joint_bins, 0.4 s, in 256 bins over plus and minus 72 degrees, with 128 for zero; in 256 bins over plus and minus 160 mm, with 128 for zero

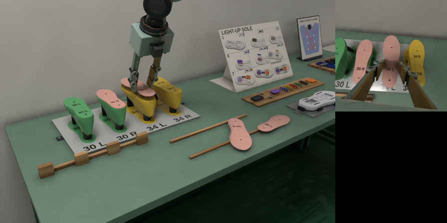R joints 56 42 86 -24 36 56, 513 -853 146, -2 -40 -92, -100 6 -1, 55. Torso joints 27. Camera 1027 97 570, -49 -75 -45, -83 55 0

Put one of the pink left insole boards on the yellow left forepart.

128 128 128 128 128 128 66 128
